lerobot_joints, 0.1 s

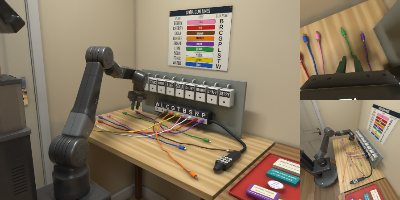R joints -24 42 59 19 65 -56, 655 265 72, 12 38 -92, 96 -29 0, 22. Torso joints 264. Base. Camera -368 -861 501, 70 68 -24, 70 -72 1
{"j1.pos": -23.6, "j2.pos": 42.3, "j3.pos": 58.5, "j4.pos": 19.2, "j5.pos": 64.8, "j6.pos": -55.7, "grip.pos": 20, "t1.pos": 264.1, "forward.pos": 0.0, "left.pos": 0.0, "turn_left.pos": 0.0}

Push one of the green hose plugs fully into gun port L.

{"j1.pos": -26.2, "j2.pos": 46.2, "j3.pos": 53.0, "j4.pos": 20.2, "j5.pos": 68.9, "j6.pos": -61.3, "grip.pos": 20, "t1.pos": 264.1, "forward.pos": -0.1, "left.pos": 0.0, "turn_left.pos": 0.0}
